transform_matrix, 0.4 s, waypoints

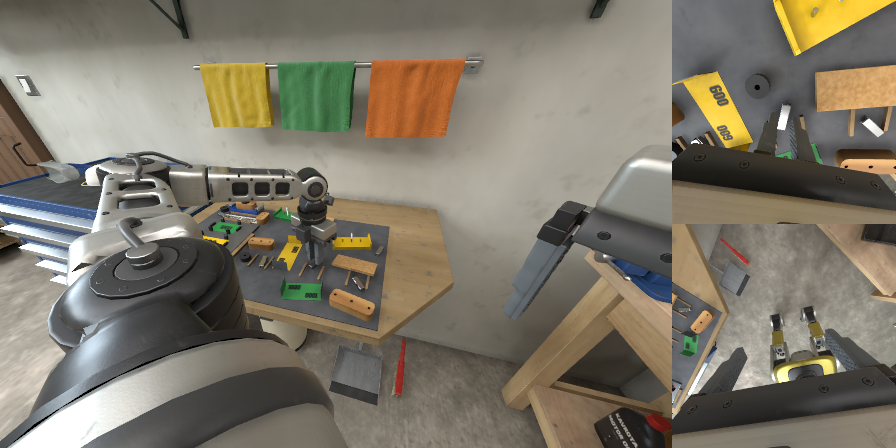R 278 29 282, 0 0 -100, 0 -100 0, 110. L 301 486 33, -1 0 -100, 28 -96 0, 17. Base. Head 56 32. Camera 90 74 430, 47 70 -54, 83 -56 0
right matrix: 1.000 0.000 0.000 0.278 0.000 -1.000 0.000 0.029 0.000 0.000 -1.000 0.282; gripper: 0.110
left matrix: 0.959 0.285 -0.005 0.301 0.285 -0.959 0.000 0.486 -0.005 -0.001 -1.000 0.033; gripper: 0.017
base: 0.000 0.000 0.000
head: 0.977 0.566

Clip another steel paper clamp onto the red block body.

left matrix: 0.959 0.285 -0.004 0.301 0.285 -0.959 0.000 0.486 -0.003 -0.001 -1.000 0.020
